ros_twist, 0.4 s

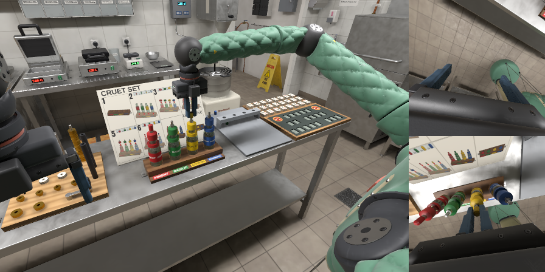R 695 191 1062, 0 0 -100, -21 -98 0, 14. L 440 647 1144, 0 0 -100, 0 -100 0, 110. Base. Camera 142 589 1402, 65 -54 -54, -64 -77 0

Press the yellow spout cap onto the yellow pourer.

right_twist: {linear: {x: -0.001, y: 0.000, z: -0.039}, angular: {x: 0.00, y: 0.00, z: 0.00}}
right_gripper: {position: 0.000}
left_twist: {linear: {x: -0.001, y: 0.000, z: 0.000}, angular: {x: 0.00, y: 0.00, z: 0.00}}
left_gripper: {position: 0.110}
cmd_vel: {linear: {x: 0.000, y: 0.000}, angular: {z: 0.000}}
